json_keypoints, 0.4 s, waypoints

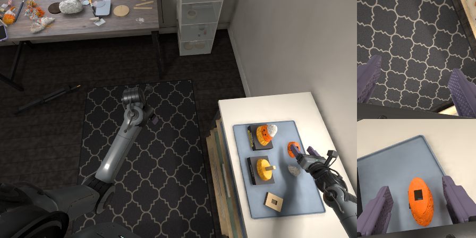R 616 -442 81, 74 23 -63, 29 -96 -1, 70. L 433 302 119, 8 -4 -100, -16 -99 3, 94. Base. Camera 210 24 900, 33 16 -93, 43 -90 0
{"right": {"points": [526.3, -469.9, 156.5, 602.4, -399.3, 81.4, 628.6, -485.1, 80.9]}, "left": {"points": [423.5, 307.4, 238.5, 423.4, 246.2, 120.6, 441.7, 358.6, 117.3]}, "base": [0.0, 0.0, 0.000]}

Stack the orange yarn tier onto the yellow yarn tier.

{"right": {"points": [548.6, -461.4, 102.0, 626.0, -392.6, 26.6, 650.8, -478.8, 26.8]}, "left": {"points": [423.6, 307.4, 238.6, 423.5, 246.2, 120.7, 441.9, 358.6, 117.4]}, "base": [0.0, 0.1, 0.000]}
